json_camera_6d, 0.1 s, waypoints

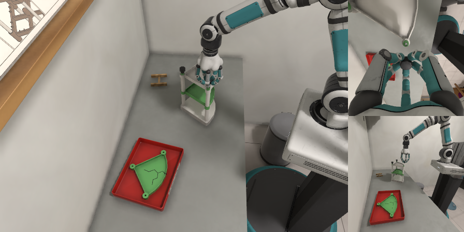R 150 -153 1132, 5 65 76, 42 68 -61, 24, tips 0 -20 146, 19 -6 146, 12 16 146, -12 16 146, -19 -6 146. Base. Camera 1110, -5 -64 -77
{"arm": {"position": [0.150, -0.153, 1.132], "rotation": [0.907, -0.349, 0.237, 0.419, 0.676, -0.606], "gripper": 0.024, "thumb": [0.000, -0.020, 0.146], "index": [0.019, -0.006, 0.146], "middle": [0.012, 0.016, 0.146], "ring": [-0.012, 0.016, 0.146], "little": [-0.019, -0.006, 0.146]}, "base": [0.000, 0.000, 0.000]}

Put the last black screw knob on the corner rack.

{"arm": {"position": [0.155, -0.172, 1.146], "rotation": [0.848, -0.435, 0.302, 0.526, 0.631, -0.570], "gripper": 0.010, "thumb": [0.000, -0.013, 0.142], "index": [0.007, -0.002, 0.140], "middle": [0.005, 0.007, 0.140], "ring": [-0.005, 0.006, 0.140], "little": [-0.007, -0.002, 0.140]}, "base": [0.000, 0.000, 0.000]}
